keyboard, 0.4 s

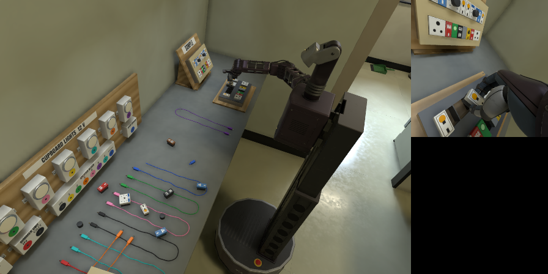R 251 907 1450, 0 100 0, -3 0 100, 17, tips 12 24 104, 20 54 105, 6 54 105, -9 36 47, -18 35 42. Base. Camera 1026, 7 70 71, 99 -10 0

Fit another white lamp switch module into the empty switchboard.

> d22 f17 w50 e18 x15
